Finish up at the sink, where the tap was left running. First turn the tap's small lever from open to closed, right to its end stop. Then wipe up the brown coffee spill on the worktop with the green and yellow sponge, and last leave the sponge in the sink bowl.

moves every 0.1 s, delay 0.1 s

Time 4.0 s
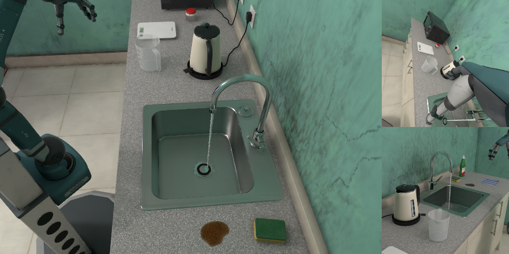C549 R410629474500600500566500576096t515488623i521606624m504606625e357646407

hold
Rt500499499i500502499
Rt500492497i500509496m500505498
Rt498485492i500514492m500514492
Rt499480487i500524484m500516488
Rt500483487i500518486m500515488
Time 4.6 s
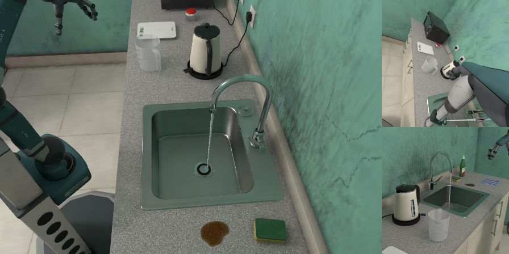C549 R410629474500600500566500576096t514478619i521614621m504615621e357646407

Ri500512489m500512490
Rt501495495m500509493
Rt501498497m500505496
Rt500500499i500498501m500500501
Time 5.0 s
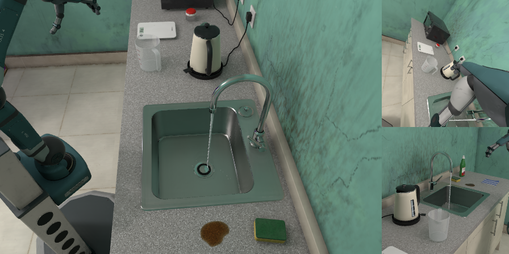C549 R410629474500600500566500576096t515464608i521630608m504630609e357646407

R508502497498501500500t500508508i500485511m500488510
R520506493495504500500t500512510
R534511488493506501500t500511509i500491507m500488509
R545515483491507501500t500508505i500496503
